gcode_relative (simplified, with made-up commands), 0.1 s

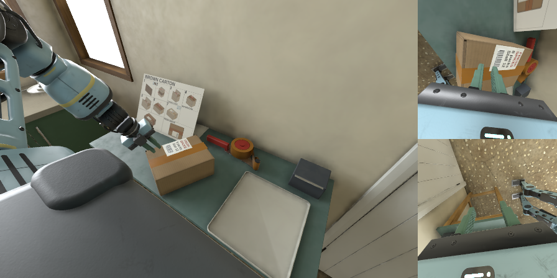R 422 -309 183, 1 0 -100, -100 -2 -1, 55. L 388 519 146, 42 -21 -88, 78 -41 47, 18. Base. Head 35 40. Camera 99 47 621, 62 44 -65, 58 -82 0

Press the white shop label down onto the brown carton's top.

T2 G91 G1 X0.5 Y0.6 Z0.2 A-0.2 B0.1 C0.0 S17.9
